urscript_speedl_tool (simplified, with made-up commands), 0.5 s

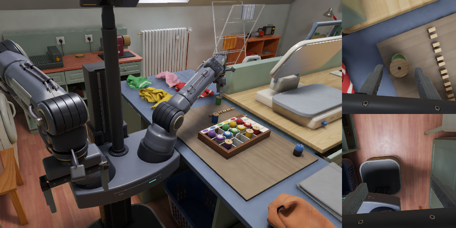R -195 461 403, 0 100 0, -84 0 -55, 110. L 343 647 1434, 14 99 2, 11 0 -99, 54. Base. Camera 1598, 2 50 87, 100 -4 0

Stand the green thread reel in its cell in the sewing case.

right: speedl(in_tool([0.000, 0.001, 0.000, 0.00, 0.00, 0.00]), a=5)
right: rq_move(0)
left: speedl(in_tool([-0.003, 0.001, 0.023, 0.00, 0.00, 0.00]), a=5)
left: rq_move(129)
set_base([0.000, 0.000, 0.000])
